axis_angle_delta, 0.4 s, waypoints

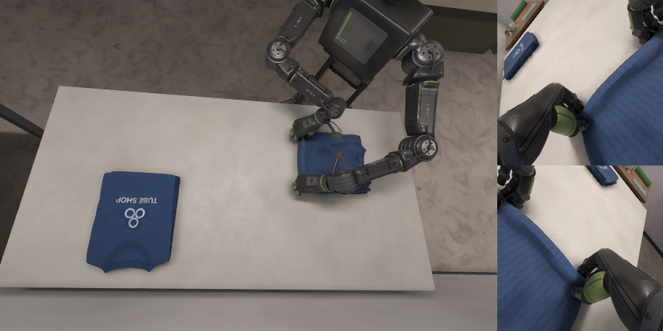R 406 91 819, -12 9 -99, 82 -56 -15, 16, tips 15 29 124, 21 59 126, 4 60 125, -13 57 122, -28 59 109. L 565 235 820, -8 13 -99, -51 85 15, 13, tips 14 -31 125, 21 -58 126, 4 -58 125, -12 -57 122, -28 -58 109. Base. Camera 943 155 1740, -29 -14 -95, -69 72 10

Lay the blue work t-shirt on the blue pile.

right position: -0.3 0.3 -0.2; rotation: -0.74 0.54 0.41 0.1; gripper: 0.0; thumb: 0.0 0.4 0.0; index: 0.0 -0.9 0.0; middle: 0.0 -0.8 0.0; ring: 0.0 -0.9 0.0; little: 0.0 -0.9 0.0
left position: -0.3 0.3 -0.2; rotation: 0.90 0.44 -0.04 0.6; gripper: 0.0; thumb: 0.1 -0.2 -0.1; index: 0.0 1.1 -0.1; middle: 0.0 0.8 0.0; ring: 0.0 0.8 0.0; little: 0.0 0.9 0.0
base: 0.0 0.0 0.0
